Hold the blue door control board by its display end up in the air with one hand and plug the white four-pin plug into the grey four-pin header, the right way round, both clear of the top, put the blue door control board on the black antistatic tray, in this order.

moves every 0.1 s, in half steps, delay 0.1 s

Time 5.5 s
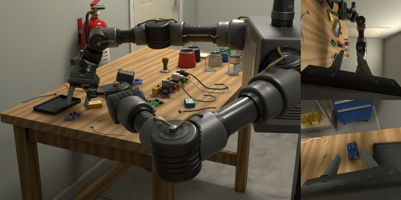C520 R430645639478571432405500531064e508584670 L479603579505507600515401506041e509600455

L476512582510518467500e453528591
L478512582508518468500e458530596
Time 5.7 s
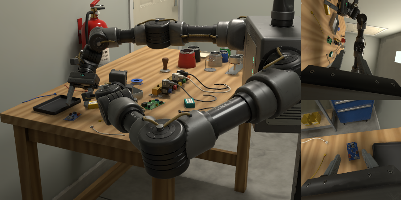C520 R430645639478571432405500531064e508584670 L477603586511504599507400503041e507601459

L479510578507518472500
L481510569505516474500
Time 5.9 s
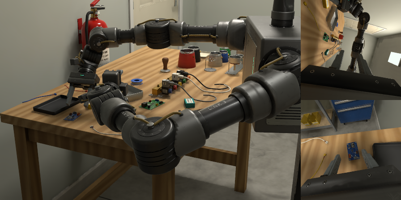C520 R430645639478571432405500531064e508584670 L475605594518499598495400500041e502605469

L486508550502512481500
L490504533502508487500
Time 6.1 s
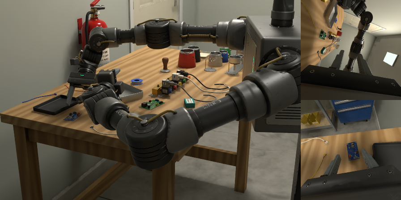C520 R430646639478571432405500531064e508584670 L473606601524496597487401499041e499607479

L495502515501504494500
hold
